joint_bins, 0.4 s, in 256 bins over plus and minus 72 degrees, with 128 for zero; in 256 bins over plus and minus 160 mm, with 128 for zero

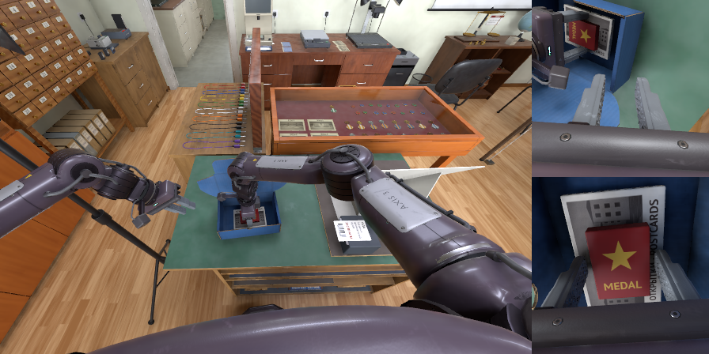R joints 74 -1 -110 56 -65 -3 58, 506 12 40, 0 0 -100, 100 1 0, 67. L joints 58 66 -66 107 -65 6 -47, 469 201 204, 11 -48 -87, -8 87 -49, 30. Torso joints 835. Base. Camera 132 -7 740, 62 -8 -78, -12 -99 0

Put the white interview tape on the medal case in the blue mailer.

135 133 134 140 120 127 133 154 128 128 128 128 128 128 128 69 128 128 128 128
